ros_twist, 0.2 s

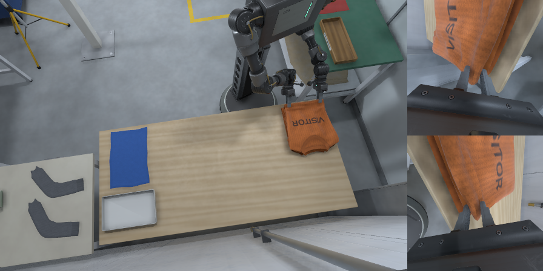R 359 16 72, 69 -21 -69, 66 -22 72, 24. L 423 219 72, 68 -22 -70, -66 21 -72, 24. Base. Camera 797 -756 1590, -31 10 -95, 43 90 -5

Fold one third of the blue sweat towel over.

right_twist: {linear: {x: -0.069, y: 0.024, z: 0.032}, angular: {x: 0.00, y: 0.00, z: 0.00}}
right_gripper: {position: 0.024}
left_twist: {linear: {x: -0.067, y: 0.020, z: 0.030}, angular: {x: 0.00, y: 0.00, z: 0.00}}
left_gripper: {position: 0.024}
cmd_vel: {linear: {x: 0.000, y: 0.000}, angular: {z: 0.00}}
